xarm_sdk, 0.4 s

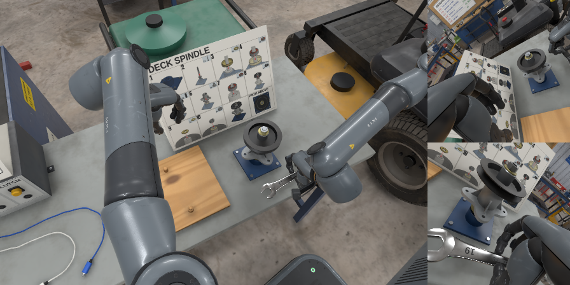R 421 -38 75, 2 -1 -100, 90 -44 3, 5, tips 16 30 108, 25 59 110, 6 44 67, -13 42 59. L 662 217 285, -1 2 -100, -18 98 2, 34, tips 17 -22 123, 26 -72 125, 6 -72 124, -13 -40 67. Base. Camera 280 351 822, 43 -30 -85, -59 -81 -1
right.set_servo_cartesian([420.5, -37.9, 74.8, 178.5, -0.1, 64.1])
right.set_gripper_position(43)
right.move_thumb(16.2, 30.2, 107.8)
right.move_index(25.0, 59.4, 109.8)
right.move_middle(5.6, 43.8, 66.7)
right.move_ring(-13.4, 41.5, 59.3)
left.set_servo_cartesian([662.1, 217.1, 285.1, 178.9, -0.3, -169.6])
left.set_gripper_position(300)
left.move_thumb(17.1, -21.5, 123.1)
left.move_index(25.8, -71.7, 125.0)
left.move_middle(5.6, -72.0, 124.4)
left.move_ring(-13.1, -40.1, 66.6)
base.move(0.0, 0.0, 0.0)

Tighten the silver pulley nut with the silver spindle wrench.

right.set_servo_cartesian([439.2, -45.3, 161.7, 178.8, -0.4, 68.1])
right.set_gripper_position(0)
right.move_thumb(17.4, 35.3, 105.7)
right.move_index(25.1, 54.6, 107.6)
right.move_middle(5.6, 43.8, 66.8)
right.move_ring(-13.5, 41.5, 59.4)
left.set_servo_cartesian([661.6, 217.1, 285.5, 178.9, -0.3, -169.6])
left.set_gripper_position(299)
left.move_thumb(17.3, -21.6, 123.1)
left.move_index(25.4, -71.8, 124.9)
left.move_middle(5.6, -71.6, 124.4)
left.move_ring(-13.4, -40.1, 66.3)
